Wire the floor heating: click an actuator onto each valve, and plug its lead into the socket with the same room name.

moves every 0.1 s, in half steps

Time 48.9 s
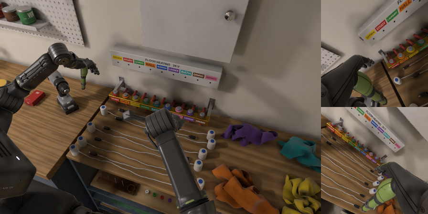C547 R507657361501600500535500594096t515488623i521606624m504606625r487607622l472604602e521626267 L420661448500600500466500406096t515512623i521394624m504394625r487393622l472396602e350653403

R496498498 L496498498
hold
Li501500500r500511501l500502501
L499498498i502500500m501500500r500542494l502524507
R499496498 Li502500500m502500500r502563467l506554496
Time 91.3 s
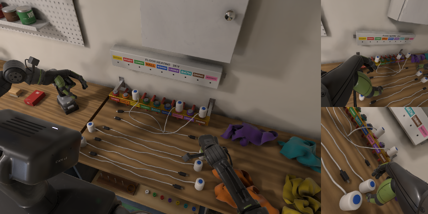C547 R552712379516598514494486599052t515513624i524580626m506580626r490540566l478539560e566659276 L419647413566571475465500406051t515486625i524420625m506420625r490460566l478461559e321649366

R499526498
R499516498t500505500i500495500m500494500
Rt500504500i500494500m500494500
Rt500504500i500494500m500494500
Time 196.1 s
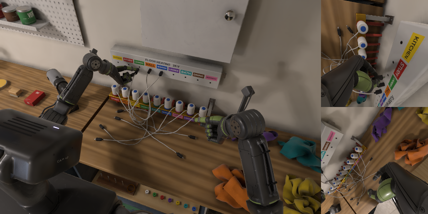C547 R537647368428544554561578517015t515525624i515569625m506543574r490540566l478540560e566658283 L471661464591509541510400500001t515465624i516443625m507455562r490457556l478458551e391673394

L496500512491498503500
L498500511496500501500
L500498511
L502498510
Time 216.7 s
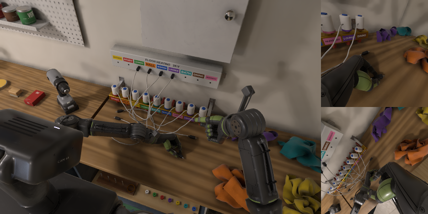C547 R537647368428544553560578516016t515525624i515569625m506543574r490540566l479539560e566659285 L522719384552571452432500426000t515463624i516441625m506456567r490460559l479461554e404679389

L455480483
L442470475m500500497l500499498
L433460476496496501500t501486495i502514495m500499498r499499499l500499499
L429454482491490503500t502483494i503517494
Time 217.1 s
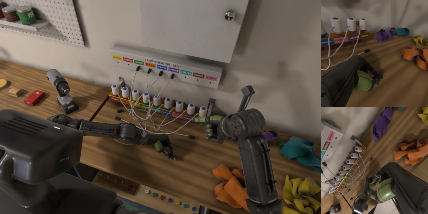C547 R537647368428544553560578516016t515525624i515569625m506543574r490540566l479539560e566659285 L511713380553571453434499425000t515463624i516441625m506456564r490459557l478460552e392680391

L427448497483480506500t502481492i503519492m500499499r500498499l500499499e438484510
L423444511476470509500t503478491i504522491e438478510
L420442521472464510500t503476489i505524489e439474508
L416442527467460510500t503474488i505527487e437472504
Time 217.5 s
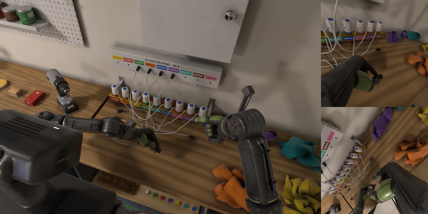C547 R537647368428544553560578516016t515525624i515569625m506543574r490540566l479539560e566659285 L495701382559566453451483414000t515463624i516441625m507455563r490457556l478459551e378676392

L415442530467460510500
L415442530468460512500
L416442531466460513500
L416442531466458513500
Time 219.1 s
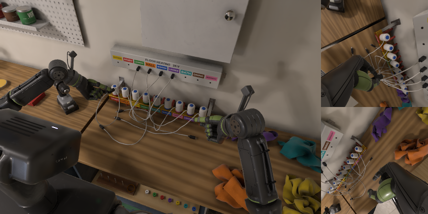C547 R537647368428545553561578516016t515525624i515569625m506543574r490540566l479539560e566659285 L444661432596527504527408470001t516464624i516441625m507455562r490457556l478458551e346657387

L527500590480458475500t503478491i504521491e539510520
L528502588481460477500t503475489i504524489e546510521
L529498583485464478500t504473488i503527487e548506520
L527498579489470481500
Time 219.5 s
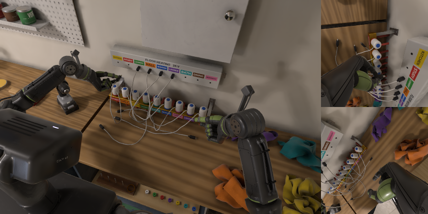C547 R537647368428545553561578516016t515525624i515569625m506543574r490540566l479539560e566659285 L451661453595512530515402491000t516463624i516441625m507455562r490457556l478458551e355659392

L526500569493478488500
L521500556497486493500i505526488
L515498539498492494500
L509496524t503477490i504523490
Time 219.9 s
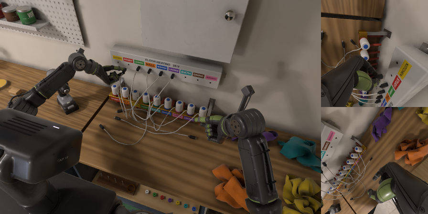C547 R537647368428545553561578516016t515525624i515569625m506543574r490540566l479539560e566659285 L455661466591507540509400497000t516463624i516441625m507455562r490457556l478458551e365659395

L504496511t502485495i502516494
L499498503502498499500t502489496i501512495
hold
Lt502488496i502512496
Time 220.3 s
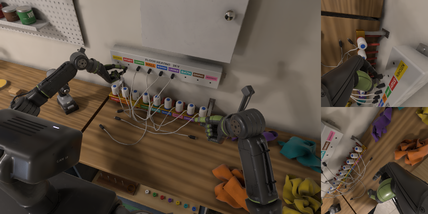C547 R537647368428545553561578516016t515525624i515569625m506543574r490540566l479539560e566659285 L456661468591506541508400496001t516464624i516441625m507455563r490457556l478458551e366659395

hold
hold
hold
hold
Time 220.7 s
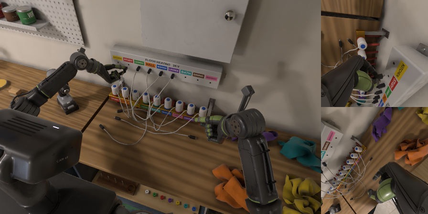C547 R537647368428545553561578516016t515525624i515569625m506543574r490540566l479539560e566659285 L456661468591506541508400496001t517464624i516441625m507455563r490457556l478458551e366659395

hold
hold
hold
hold
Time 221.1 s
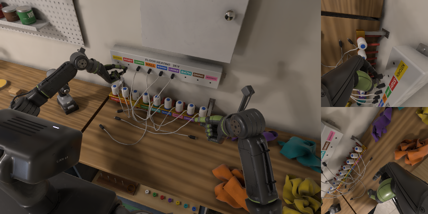C547 R537647368428545553560578516016t515525624i515569625m506543574r490540566l479539560e566659285 L456661468591506541508400496001t517464624i516441625m507455563r490457556l478458551e366659395

hold
hold
L501494502502502499500
L502492506
L503494509502502499500
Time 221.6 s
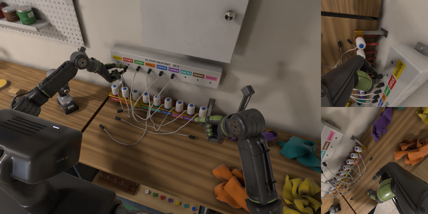C547 R537647368428545553561578516016t515525624i515569625m506543574r490540566l479539560e566659285 L457660469591505540508400495001t517464624i516441625m507455563r490457556l478458551e367659395

L502498510
L501498508t500488496i502513495
L501498508
L500500504
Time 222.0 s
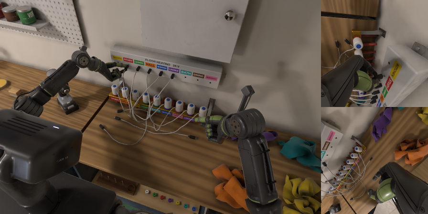C547 R537647368428545553560578516016t515525624i515569625m506543574r490540566l479539560e566659285 L457661471592505540508400495001t516464624i516441625m507455563r490457556l478458551e370658396

hold
L496498501
L496494501
L500494500
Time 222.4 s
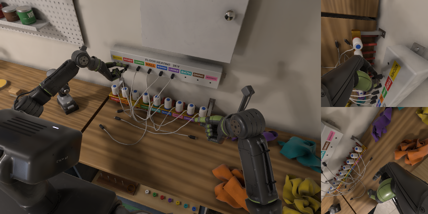C547 R537647368428545553561578516016t515525624i515569625m506543574r490540566l479539560e566659285 L457660472592505540508400495001t515464624i516441625m507455563r490457556l478458551e370658396

L504494500i502513496
L505496502
Lt503485495i503516494
L499496503t503483494i504519493
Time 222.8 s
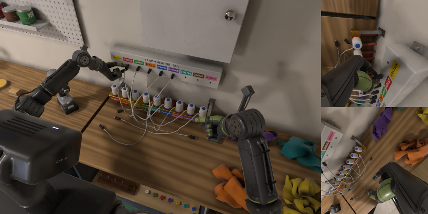C547 R537647368428545553561578516016t515525624i515569625m506543574r490540566l479539560e566659285 L458660472592505540508400495000t515463624i516441625m507455563r490457556l478458551e371658396

Lt503480492i504521491
Lt503478491i503524489
Lt503476489i503527487
Lt504475489i503528487
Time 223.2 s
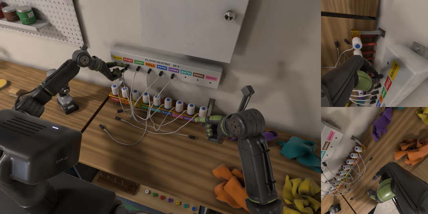C547 R537647368428545553561578516016t515525624i515569625m506543574r490540566l479539560e566659285 L458660472592506540508400495000t515463624i517441625m507455563r490457556l478458551e371658396

hold
Li505527487
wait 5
L501496502
L501496504
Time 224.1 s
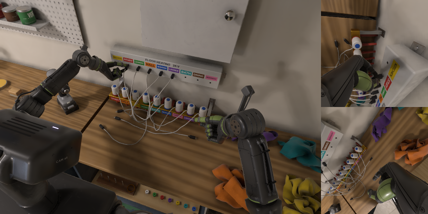C547 R537647368428545553561578516016t515525624i515569625m506543574r490540566l479539560e566659285 L458660472592506540508400495000t516463624i516441625m507455562r490457556l478458551e371658396

L502494506
L503494507
L505494509
L505494509
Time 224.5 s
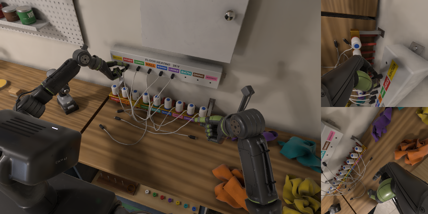C547 R537647368428545553561578516016t515525624i515569625m506543574r490540566l479539560e566659285 L458660473592506540508400495000t515463624i516441625m507455562r490457556l478458551e372657397

hold
hold
hold
hold
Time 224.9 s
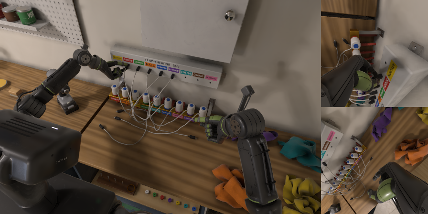C547 R537647368428545553561578516016t515525624i515569625m506543574r490540566l479539560e566659285 L458660473592506540508400496000t515463624i516441625m507455562r490457556l478458551e373657397

R484506504501498497500 L500496500t504480492i504521491
R463514509505494496500 L497498499t501493498i501507498
R436524517509488490500 L498498501t499501500i498499500
R415532525512484487500 L496498501t498503500i494497500
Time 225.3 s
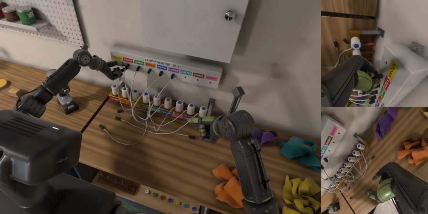C547 R530651370427545552563575522016t515525624i515569625m506543574r490540566l479539560e565661287 L458660473592505540508400495002t516464624i518440626m507455563r490457556l478458551e372657397

R400538531512482487500 L490498495t500504500i498495500
R396538530513482484500 L476496488t500511500i498491500m500501505r500500503l501502503
R393540529515480484500 L459494477i499494500m500501504r500501504l501503505
R392540530515480484500 L446492465500502500500t500506500m500501507r500502507l500501503
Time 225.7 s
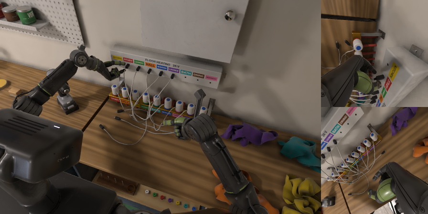C547 R508660378426549546566564539016t515525624i515569625m506543574r490540566l479539560e562667298 L454660471592505540508400495015t515474624i515432626m507456566r490458558l478460553e367658395

R392540532513480484500 L444490446501504504500r500501504l501502503
R394540531513480484500 L447486432502506506500m500499504r499499503l500501504e426498474
R400544529515480484500 L452484416501508508500m500499503r500500502e428492471
R407548526519478482500 L456480405502512512500r500500502l500500503e433490469
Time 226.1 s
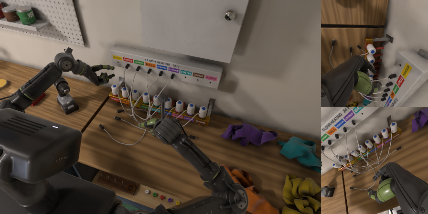C547 R485670385425553540566551555016t515525624i515569625m506543574r490540566l479539560e554674315 L442658457593508537512401494017t515475624i515432626m507456571r490458563l478461558e351659390

R418556522520472480500 L457478403508518516500m500500502e439486469
R428562518523468476500 L460478408511524519500r500501501e446480471
R437568515526466473500 L458476415517532522500m499500501r500501501
R443572513526466471500 L458474422522536524500m499501501
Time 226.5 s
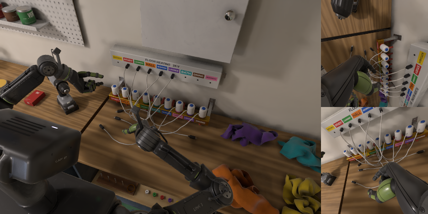C547 R468683389427560531557529577016t515525624i515569625m506543574r490540566l479539560e547683320 L433654437596519522523404482016t515475624i515432626m506456573r490459565l478461559e338655383

R443572513526468471500 L457472424523538528500
R439572514524472474500e471532509 L457472424523538528500m500500501r500500501
R432568517518488479500e450538525 L461474429522536524500
R425564522512508485500e420550538 L466476436519532523500
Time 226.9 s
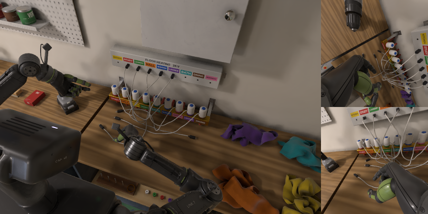C547 R454699392434569528544505590016t515525624i515569625m506543574r490540566l479539560e539691323 L423649420593535502533415459016t515475624i515432626m506456574r490460566l479461559e331650377

R414558528505528492500e387560546 L474484452515524518500
R412554533503540497500e366556548 L484488468511516511500
R428544542502540499500e378538539 L492492484504508505500
R454534549500532500500 L499496492
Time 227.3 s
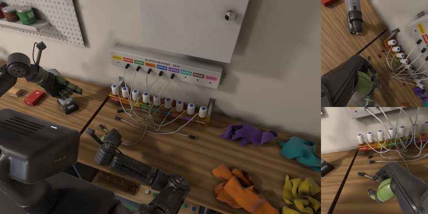C547 R436711400446571545564500577016t515525624i515569625m506543574r490540566l479539560e513702332 L418648413589544493535422448016t515475624i515432626m506456574r490460566l479461559e328648374

R489524557500520500500
R514518561
R521510550501504502500e499488513
R514504531
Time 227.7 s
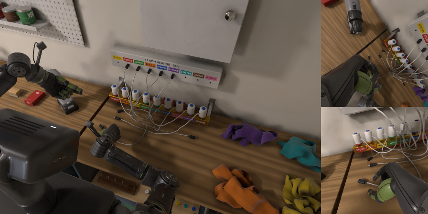C547 R436716413450571550571500570016t515525624i515569625m506543574r490540566l479539560e507701336 L419648413589544493535422448016t515475624i515432626m506456574r490460566l479461559e328648375

R507498514500500500500
hold
hold
hold
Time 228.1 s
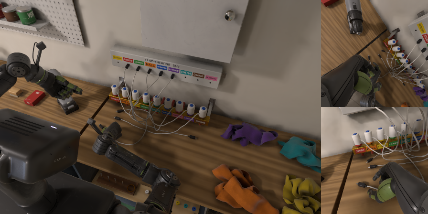C547 R436716415450571550571500570016t515525624i515569625m506543574r490540566l479539560e507700336 L419648413589544493535422448016t515475624i515432626m506456574r490460566l479461559e328648374

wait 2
L503498497
R505500496 L505496496
L505496496
hold
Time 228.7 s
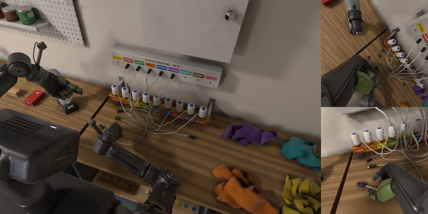C547 R437717415450571550571501570016t515525624i515569625m506543574r490540566l479539560e508701336 L419647413589544493535422448016t515475624i515432626m506456574r490460566l479461559e329648375

hold
R494494502 L501498497
R488492509
R481500518502500499500
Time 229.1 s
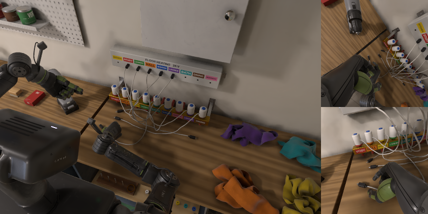C547 R436716416450571550571501570016t515525624i515569625m506543574r490540566l479539560e506700337 L419647413589544493535422448016t515475624i515432626m506456574r490460566l479461559e329648375

R474510522
R474518522e477484519
R479522518t500504500i500496500e487476522
R488516513e492480518
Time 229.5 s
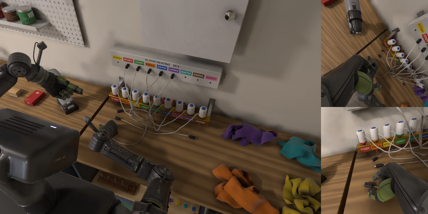C547 R430720421450571550571500570015t515526624i515568625m506543574r490540566l479539560e501697340 L419647413589544493535422448016t515475624i515432626m506456574r490460566l479461559e329648375

R493510505i500495500e496486512
Rt500503500i500495500
R501500497i500495500
Rt499503500i500495500
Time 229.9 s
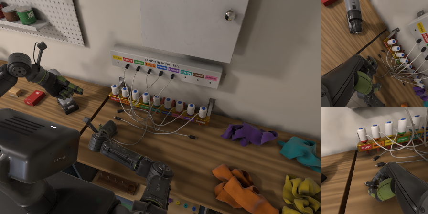C547 R429721422450571550571500571008t516530624i515562626m506544574r490540566l479539560e501695342 L419647413589544493535422448016t515475624i515432626m506456574r490460566l479461559e329648375

Rt499503500i500495500
Rt500503500i501494500
Rt500504500i501494500
Rt499502500i500496500
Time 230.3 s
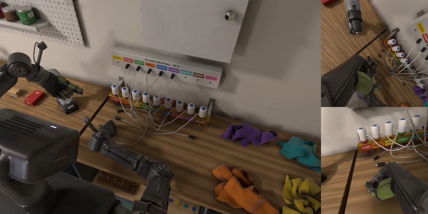C547 R429721422450571550571500571003t516532624i516558626m506544574r490540566l479539560e501695342 L419647413589544493535422448016t515475624i515432626m506456574r490460566l479461559e328648375

Rt500509497i502489496m500500499r500500499l500500499
Rt501520493i504479491m500500497r500500497l500500497
Rt502528488i505473485l501500497
R501498497i505474486m500500497r500500497
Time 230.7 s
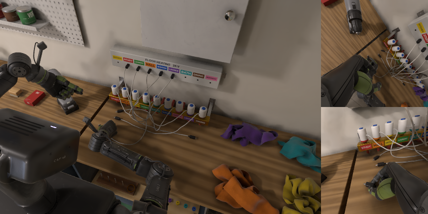C547 R429721422450571550571500571001t516533624i516555625m506544572r490540564l479539557e501695342 L419647413589544493535422448016t515475624i515432626m506456574r490460566l479461559e328648375

R501494487t502529488i505474487m500500497r500500497l501501498e507490506
R502486471t502524491i504476489m500500497l500500498e517482511
R505474449t501516495i502484494m500500497r500500497l500500498e523488504
R510464434t502512496i502487495m500500497l500500498e523500494
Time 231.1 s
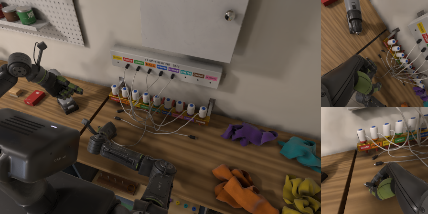C547 R429719417450571550571500570001t515534624i516556626m506544568r491540561l479540555e505693343 L419648413589544493535422448016t515475624i515432626m506456574r490460566l479461559e329648375

R525456431498504505500t502514496i502485495m500500497r500500497l500501498e531504486
R546448434493510511500t503517495i503482493m500500497l500501498e541504483
R567440445488516519500t503520493i504479491m500500497r499501498l500501498e548502480
R583434454484522527500t503523491i504477489m500501498e551500477
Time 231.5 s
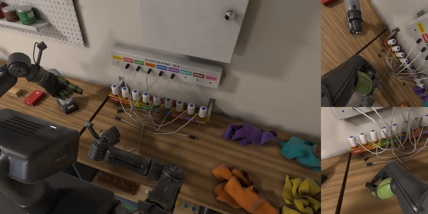C547 R439708403448569551576509565001t515533624i516556626m506544564r490540558l479541552e514694339 L419647413589544493535422448016t515475624i515432626m506456574r490460566l479461559e329648375

R592430460481526530500t504526490i505475488m500501498l500501499e550498475
R597428462480526533500t504528488i505473486r500501499l500501499e548498474
R597426462480528533500e541496478
R597426462480528533500r500502499e535494480
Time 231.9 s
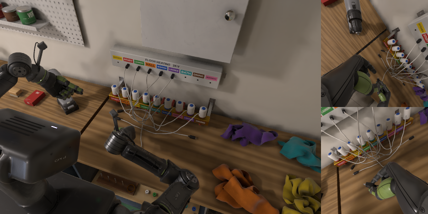C547 R459693395443563553581536546001t515534624i516555626m506545563r490542556l478542551e524694334 L419648413589544493535422448016t515475624i515432626m506456574r490460566l479461559e328648375

R598426466481528535500e534490483
R600430471481528535500e555468482
R603436485485528535500e583442471
R606438499490528536500e587438459
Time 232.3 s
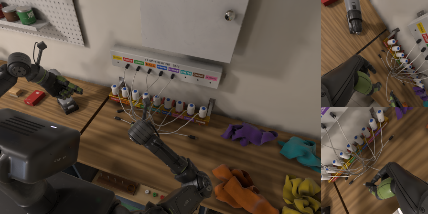C547 R480678390439555558576561522001t515534624i516555626m506545563r490543556l478542551e537687328 L419647413589544493535422448016t515475624i515432626m506456574r490460566l479461559e328648375

R608442509491528540500t504524490i504476488e577446450
R607444518493528539500t504521492i504479490e559460452
R604448527497528537500t504523491i504476489e534478466
R595456537499528539500t504526489i505473487e516492479
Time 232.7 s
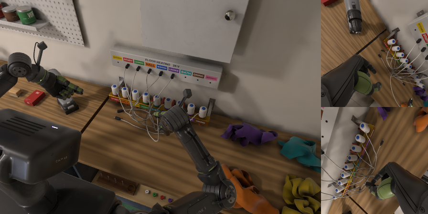C547 R503666395439540568558581504001t516534624i516556626m506545563r490543556l478542551e550678319 L420647413589544493535422448016t515475624i515432626m506456574r490460566l479461559e328648375

R581474557501528538500t504527488
R569488577503530537500i505472486
R558500594506530538500i505472486e469518533
R551506603508528538500e460518542
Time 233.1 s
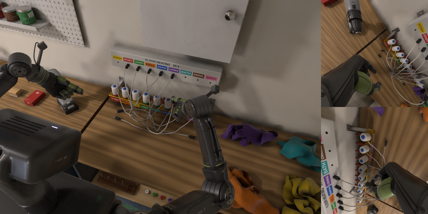C547 R519662411447522582532595496001t516535624i517556626m506545563r490543556l478542551e547680321 L420647413589544493535422448016t515475624i515432626m506456574r490460566l479461559e328648375

R544508601506526532500
R539506592505522526500
R531502578506516517500
R524500566506510511500
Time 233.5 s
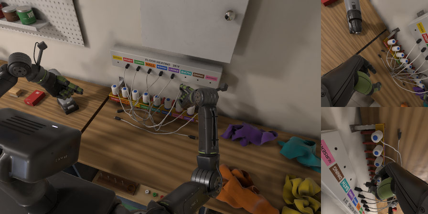C547 R528664432457509590512599496001t516535624i517556626m506545563r490543556l478542551e540679330 L419648413589544493535422448016t515475624i515432626m506456574r490460566l479461559e328648375

R517498545502506506500
R510498528501504502500
R502498512t504523491i504475488
Rt504515495i503483493
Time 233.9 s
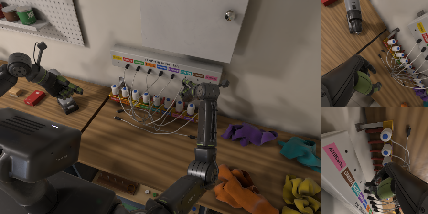C547 R531664440459507591508600496001t516535624i517556626m506545563r490543556l478542551e538676335 L419647413589544493535422448016t515475624i515432626m506456574r490460566l479461559e328648375

Rt503511497i502486495
hold
hold
Rt502513496
